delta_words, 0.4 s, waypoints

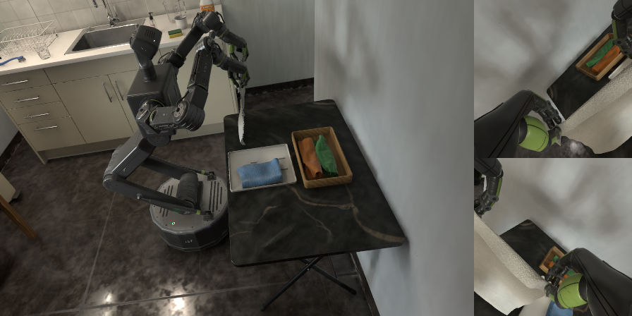R -93 706 1254, 0 100 1, 99 0 17, 2, tips 16 39 124, 24 57 125, 6 56 125, -10 43 56, -22 41 51. L -89 704 1465, 0 100 1, -99 -1 13, 1, tips 16 -39 123, 24 -56 125, 6 -55 124, -10 -43 56, -22 -42 51. Base. Camera 1029, -10 66 74, 99 15 0

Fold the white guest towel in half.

R right 34 down 20 tipaway 0 close 2t500512495i499493497m500493497r500500500l501500500 L right 34 down 20 tipaway 0 close 1t501489496i498508497m499504498r500500500l501500500
